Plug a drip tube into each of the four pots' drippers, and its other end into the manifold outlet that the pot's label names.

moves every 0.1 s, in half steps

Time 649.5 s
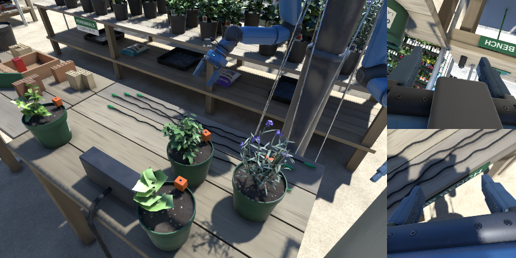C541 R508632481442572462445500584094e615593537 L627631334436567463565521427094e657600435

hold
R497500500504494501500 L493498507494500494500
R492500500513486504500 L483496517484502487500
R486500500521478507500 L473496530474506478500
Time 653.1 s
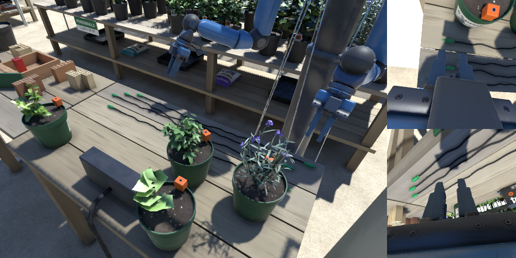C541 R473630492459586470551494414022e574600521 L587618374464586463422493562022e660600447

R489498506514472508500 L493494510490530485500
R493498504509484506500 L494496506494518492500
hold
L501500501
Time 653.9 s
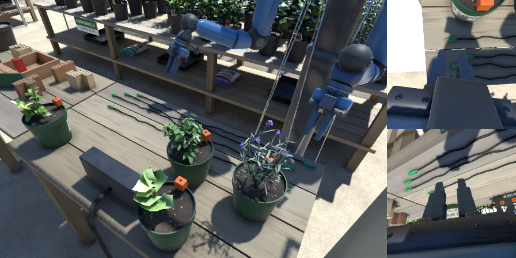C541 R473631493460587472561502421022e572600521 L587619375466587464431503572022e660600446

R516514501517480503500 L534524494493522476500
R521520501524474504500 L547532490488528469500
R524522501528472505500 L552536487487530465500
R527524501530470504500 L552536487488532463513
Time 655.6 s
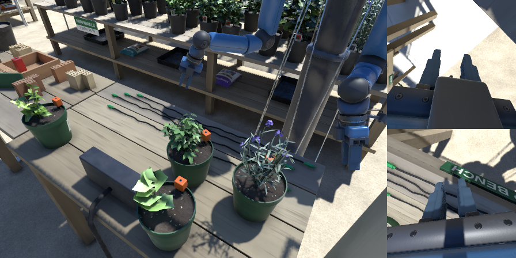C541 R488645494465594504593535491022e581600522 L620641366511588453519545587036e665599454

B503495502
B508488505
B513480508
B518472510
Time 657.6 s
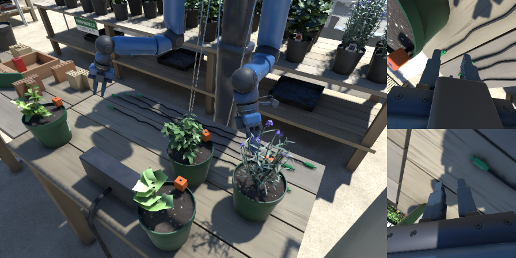C541 R391646476465594496593535513022e476600524 L549641382521588457498545589036e573599478

B508487505
hold
hold
hold
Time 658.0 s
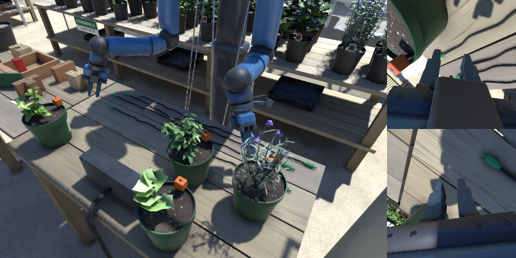C541 R387646474465594495593535514022e472600524 L547641382522588457497545589036e570599478

L503500500
hold
hold
R500506503507492501500 L507506499500508492500 B500500500
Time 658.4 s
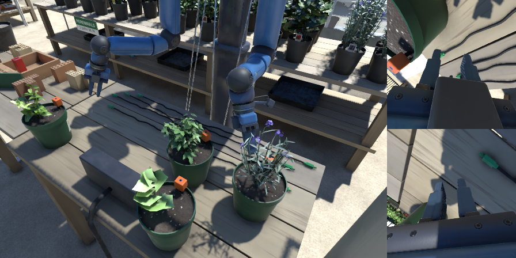C541 R388645474465594495593535514022e472600524 L547641382521588457497545589036e570599478

R510510504514484503500 L524514496501518482500
R517514506520478503500 L538520493504526473500
R521516507525472503500 L547524490504532467500
R523520508528468503500 L548526488503534466500
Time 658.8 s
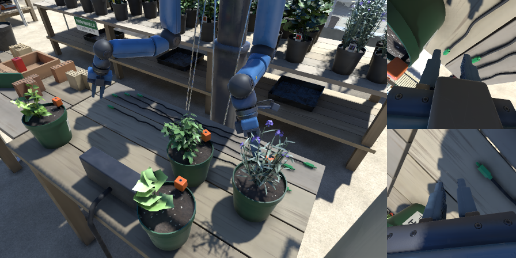C541 R391648476463593503588533534022e473600525 L554645380529584454522541589036e570599480

R520522508528468500500 L544526487504534465500
R517522508528468500500 L542524486504534465500
R518522507528468500500 L541524481504534465500
R521520507528468497500 L539524477503532463500
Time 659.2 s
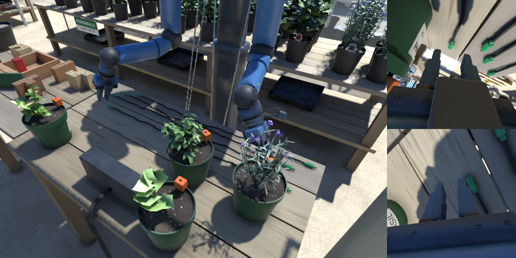C541 R395653477461591514576523561022e475600526 L564651377538576448554528580036e570599482

R523520508528470497500 L537522471501534465500
R521518507528470497500 L534522466501534465500
R520518506527472496500 L529522462500534466500
R514514503521478496500 L522518463501530470500
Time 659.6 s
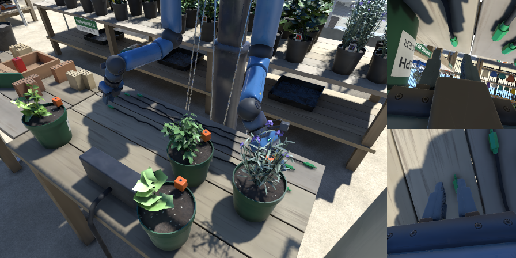C541 R400657479459588524560506579022e475600526 L572656369542566438577509563036e568599481

R509510503514484497500 L518514470501522476500
R506506503507490499500 L510508482500512486500
hold
hold
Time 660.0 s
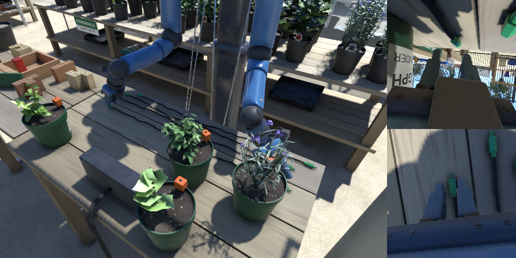C541 R401659479458587527554500584022e475600526 L574658365543561434584499554036e567599478

R500498500
hold
hold
R500514500500502500500 L503514497
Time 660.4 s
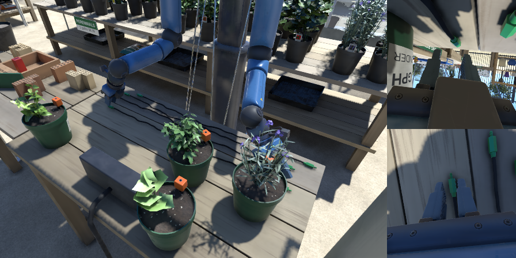C541 R401659479458587527554500584022e475600526 L574658365543561434584500554036e567599478

R499526501 L506526494
R499530501501502501500 L507530493
R497526500 L506526494500502503500
R500516500499502501500 L504516496
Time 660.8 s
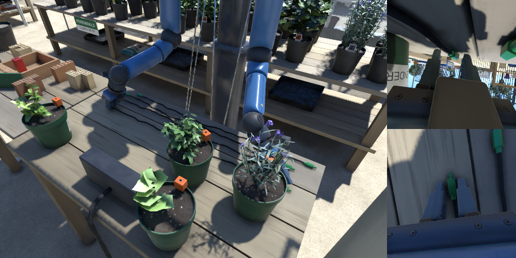C541 R401665479458586528555500583022e474600525 L575665364542562434584500554036e566600476

L503504500500500500500
hold
R500500500500500500478 L499500501500500500464
hold
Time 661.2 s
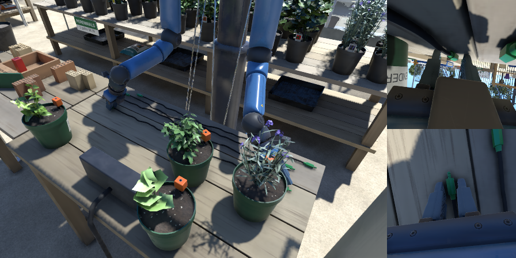C541 R401666480458586528556500583022e474600525 L575665364542562433584500554036e566600476

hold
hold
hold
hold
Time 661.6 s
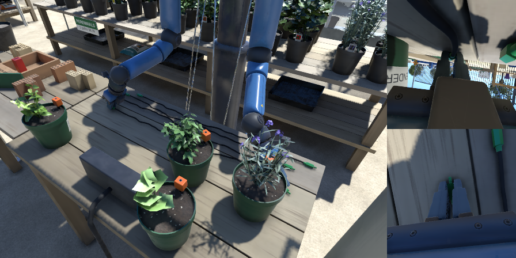C541 R401666479458586528556500583011e474600525 L575665364542562434584500554011e566600476

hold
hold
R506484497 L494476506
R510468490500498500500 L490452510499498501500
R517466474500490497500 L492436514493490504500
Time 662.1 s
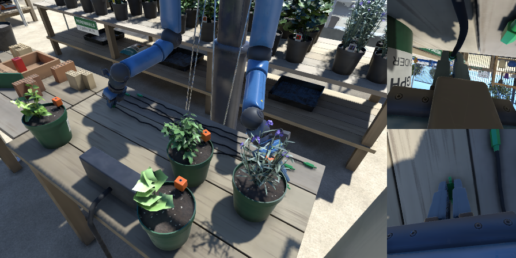C541 R403661478458586527554500584012e474600526 L574658365542561434584502555011e567599478

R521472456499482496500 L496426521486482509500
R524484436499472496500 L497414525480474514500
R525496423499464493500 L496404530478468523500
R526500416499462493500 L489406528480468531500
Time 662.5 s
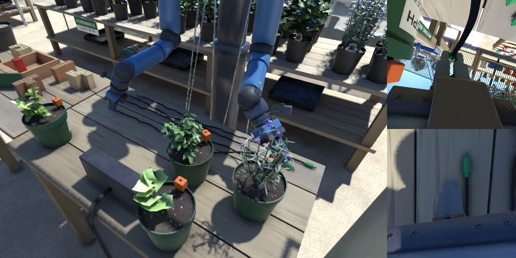C541 R408659463456588517534499594000e473600523 L573638371548558434569521569011e570598485

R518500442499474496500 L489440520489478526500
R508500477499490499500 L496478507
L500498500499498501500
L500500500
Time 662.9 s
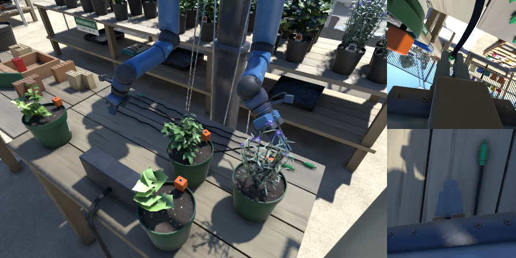C541 R410659458456589513526499596000e472600521 L572633373547560435562529573011e571598486

hold
R499498504500502500528
R492494520501508501500
R485490538500516503500
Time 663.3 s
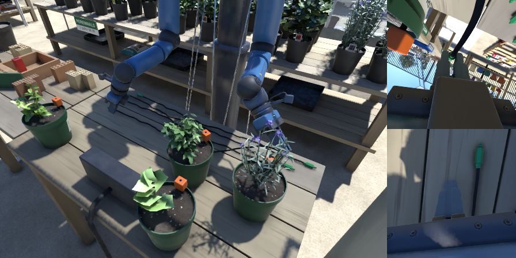C541 R408658461456589515530499595000e472600522 L572633373547560435562529573011e571598486

R478484560500524503500
R474482572501528504500
R476484564501524504500
R485488544501518504500
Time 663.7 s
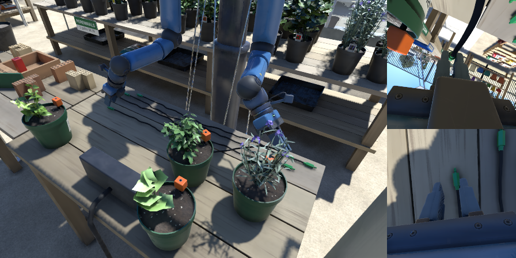C541 R404654474457587523547500588028e474600526 L572633373547560435562529572011e571598486

R493494521
R499498507
hold
hold
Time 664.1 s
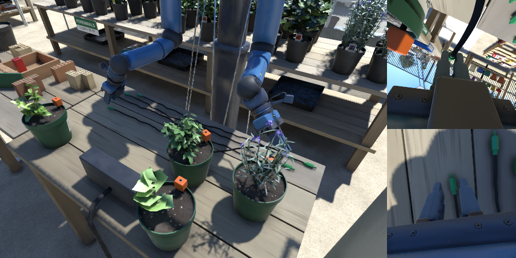C541 R403654476457587524549500587028e475600527 L572633373547560435562529573011e571598486

R499514501
R496530501
R496538501
R497538500
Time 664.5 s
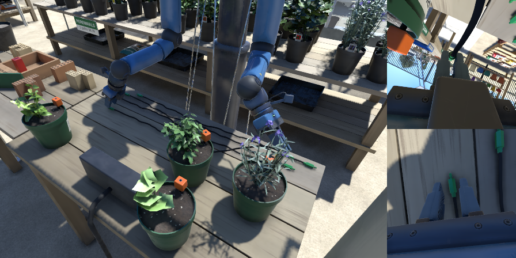C541 R402661476457587524549500587028e475600526 L572633373547560435562529573011e571598486

R497536500
R499530501
R499516501
R500504500
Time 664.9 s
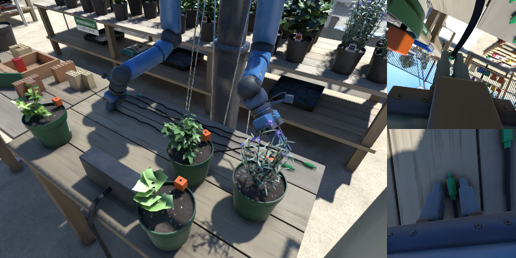C541 R402666476457587524549500587028e474600525 L572633373547560435562529573011e571598486

hold
R500500500499500499472
hold
R501500501500500500500
hold
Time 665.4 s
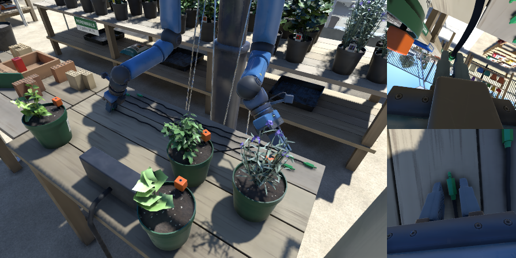C541 R402666476457587524549500587028e474600525 L572633373547560435562529573011e571598486

R500500500
hold
hold
hold
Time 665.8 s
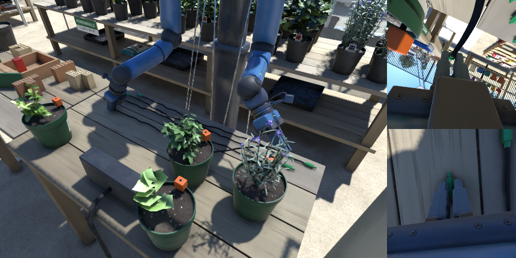C541 R402666476457587524549500587011e474600525 L572633373547560435562529573011e571598486

R507478496 L493484507496492510500
R514460486500496500500 L485468513495484523500
R524464456500482497500 L472464517495482534500
R531478426500468494500 L461470517497482542500
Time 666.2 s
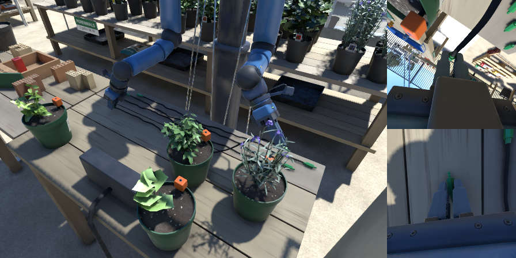C541 R406659470456588520541500591011e474600526 L567627376542566438547543577011e572598486

R535490405500458494500 L452478517500482548500
R536496398500454494500 L448482516503482548500
R536498395500452494500 L446486515506484548500
R536498395499452496500 L445486513506484548500
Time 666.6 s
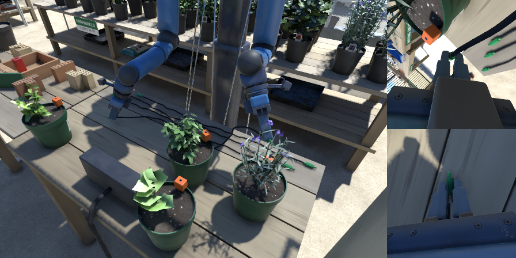C541 R414658447455589505507498600011e471600519 L556623379523580444518553583011e571598484

R537498396499454496500 L444488515507484549500
R540496396499454496500 L444490515509486551500
R540496396497454497500 L441488515510486549500
R542496398497454500500 L439486513512486548500
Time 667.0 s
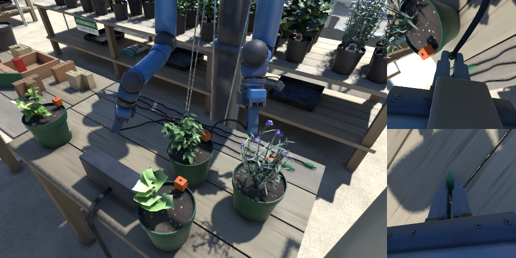C541 R422658424458590489472499596011e469599509 L543621383497587451489548587011e570599482

R542494398497452500500 L438484515514486548500
R542494398497452500500 L436484516514488548500
R543494399496454501500 L434486516516488547500
R543492399494454503500 L431486516519488547500
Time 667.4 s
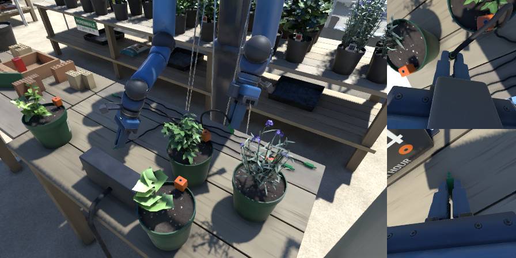C541 R432657402463589473440500580011e468596497 L528618386471587460466529589011e568599479

R545492401494454503500 L425492516522490547500
R543492405496456504500 L425496516522494544500
R536494423496464504500 L435502515520496537500
R525496446496474501500 L451506510516498527500
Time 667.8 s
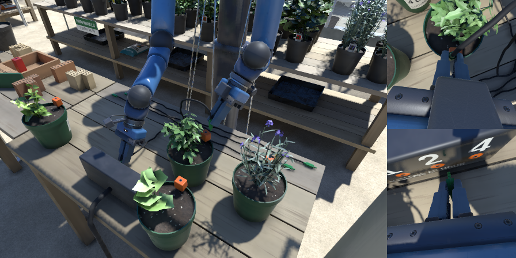C541 R440655383471587460419500559011e468591485 L513617389447580471456503590011e567599477

R513498473497486500500 L473504507509498514500
hold
hold
R500498503
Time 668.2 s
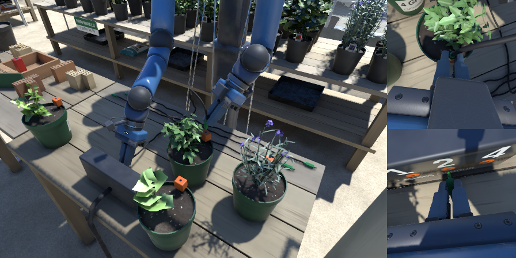C541 R441655381473587458417500555011e468590483 L511617390444579473456500590011e567599477

hold
hold
hold
L500506500500502500500
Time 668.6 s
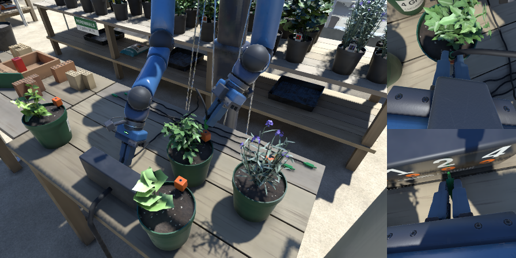C541 R441655381472587458417500556011e468590483 L511618390445579473456500590011e567599477

L500514500499502499500
L500514500
L500510500
L500508500
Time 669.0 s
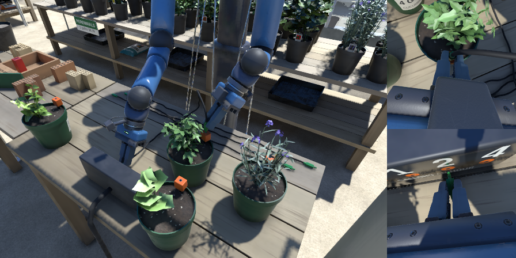C541 R441655381472587458417500556011e468590483 L511620390445579473456501590011e568599478

L500510500
L500510500
hold
hold
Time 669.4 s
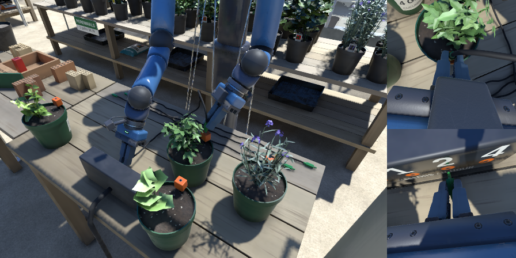C541 R441655381472587458417500556011e468590483 L511621390444578472456501590011e568599478

L500516500
L500526500
L500530500
L501536499
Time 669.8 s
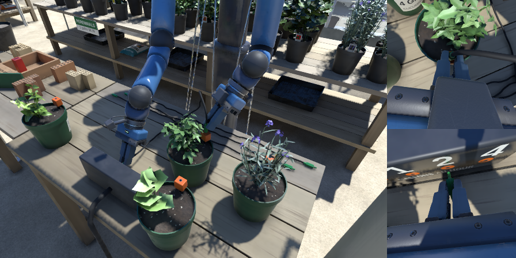C541 R442655381472587458417500556011e468590483 L511622390443577471456502590011e568599479

L501538499
L500534497
hold
L501530499
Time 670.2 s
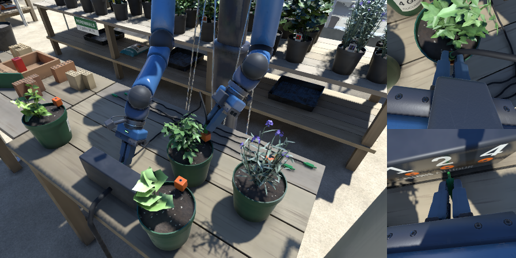C541 R441655382472587458417500556011e468590483 L511623390442576471457502590011e568599480

L500516500
L500502500
L500496500
L500490500
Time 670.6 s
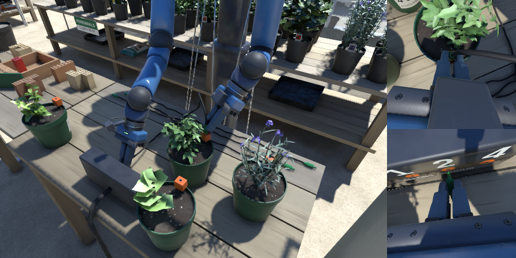C541 R441655380473587459417500556011e468590483 L511623390445579473457500590011e568599479

hold
L500490500
hold
hold
R499500499 L501496501499500501511
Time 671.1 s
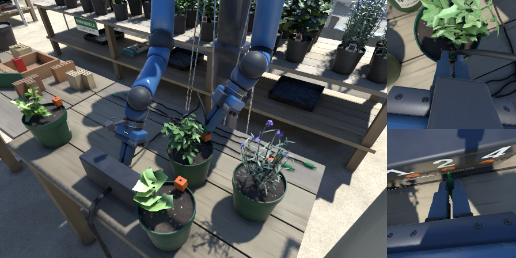C541 R441655381473587459417500556011e468590483 L511623389445579473456500590011e568599478

R499498499499500501500 L500500500499500499500
R497498497
R497500494
R493500490
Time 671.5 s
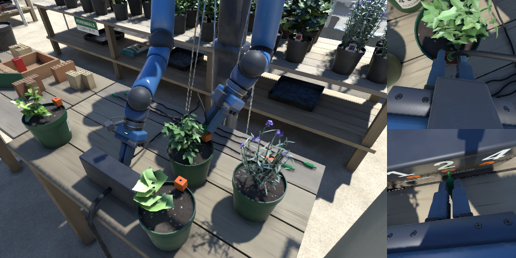C541 R441655380472586458417500556011e468589482 L511622389446580473456501590022e568599477

R493500490
R496500493
hold
hold
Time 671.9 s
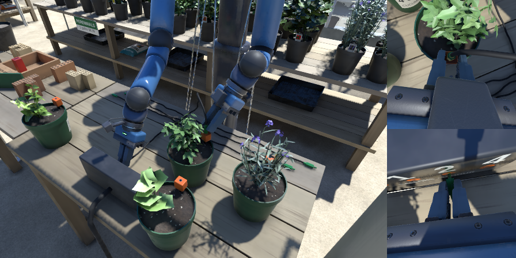C541 R440655379472587458417500556011e468588481 L511622390446579473456501590022e568599478

hold
hold
hold
hold
L499502496
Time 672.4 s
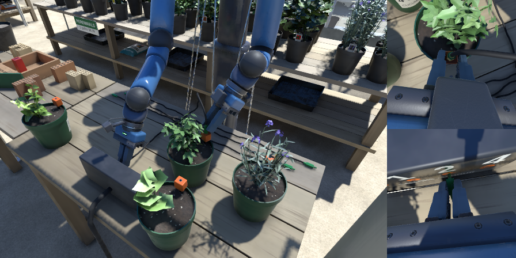C541 R440655379472587458417500556011e468589481 L511622390446580473456501590022e568599478

hold
hold
hold
R490500487
R486500480
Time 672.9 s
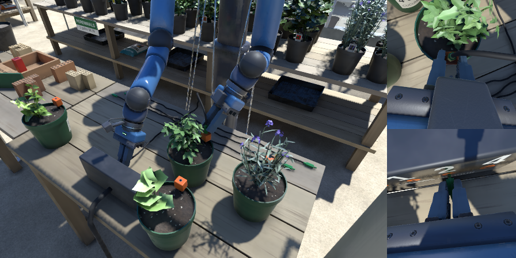C541 R440655379472587458417500555011e467588480 L511623389446579473456501590022e568599477

R483500475
R480500469
R477498466
R477498466
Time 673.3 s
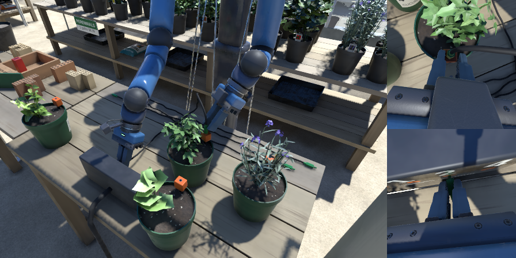C541 R440655378474588461417500555011e466586477 L512622390446579472456502590022e568599477

hold
R479498470
R487498482
R496498493
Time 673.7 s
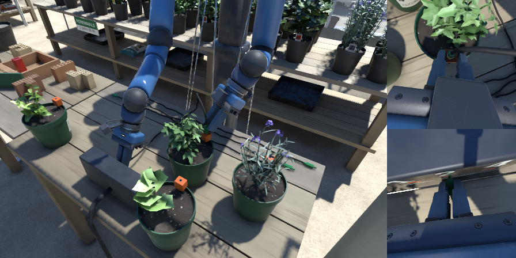C541 R440655378474588460417500555011e467587478 L511622390446579472456501590022e568599477

R499498499
R500498503
hold
hold
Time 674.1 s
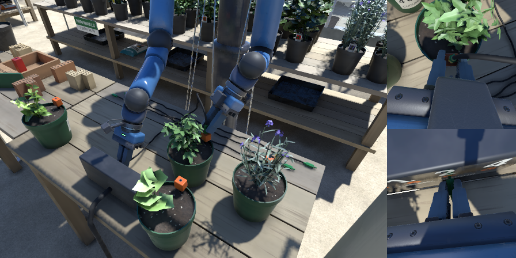C541 R440655378473587458417500555011e467588480 L511623389446580473456501590022e568599477

hold
hold
R496496493
R489496483
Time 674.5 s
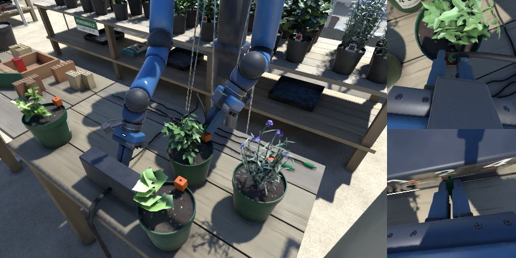C541 R440655378472587459417500555011e467588480 L511623389446580473456501590022e568599477

R481496473
R476496468
R474498463
R474498463
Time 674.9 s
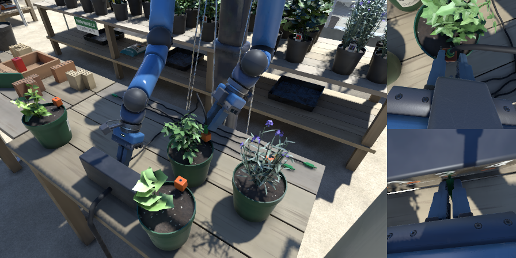C541 R440655378474588461417500555011e466585476 L512622391446579472456502590022e568599478

hold
R477498466
R486498480
R494496494
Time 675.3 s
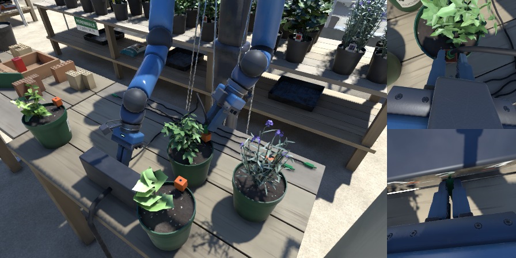C541 R440655378474588461417500555011e466586477 L511622390446579472456501590022e568599477

R500496500
R500496503
R500496503 L501498504
hold
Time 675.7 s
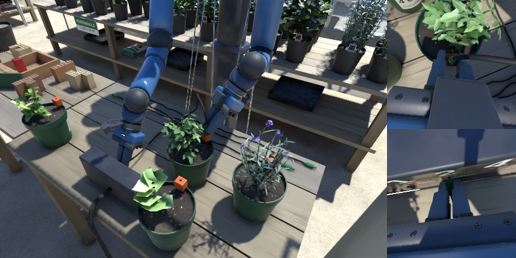C541 R440655378473587459417500555011e467588480 L510623389446580473456501590022e568599477

hold
hold
R494496492
R487496482
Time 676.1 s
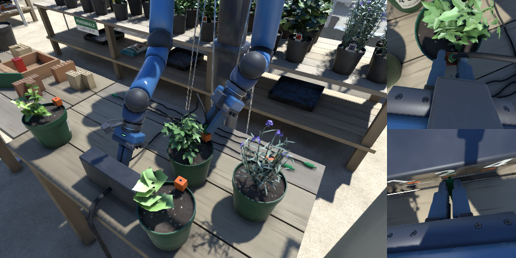C541 R440655378473587459417500555011e467588480 L511623389446580473456501590022e568599477

R480496472
R474496463
R471498461
R473498459
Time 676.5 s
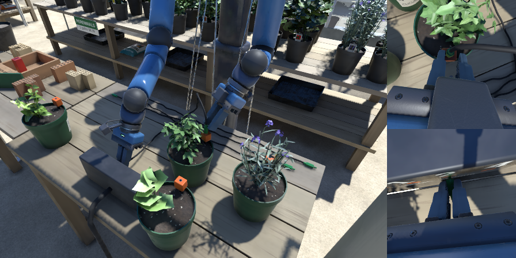C541 R440655378474589461417500555011e466585476 L512622391446579472456502590022e568599478

hold
R474498463
R484496479
R494496494
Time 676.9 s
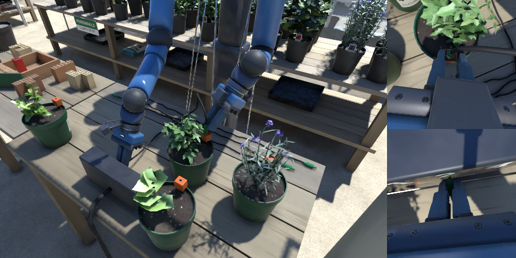C541 R440655378474588461417500555011e466586477 L512622390446579472456501590022e568599477

R500496500
R501496504
R501496504
hold
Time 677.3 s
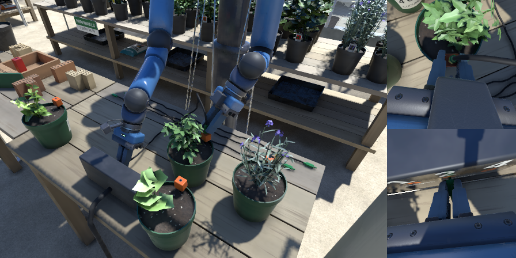C541 R440655378473587459417500555011e467588480 L510623389446580473456501590022e568599477

hold
hold
R500496500
R497494497
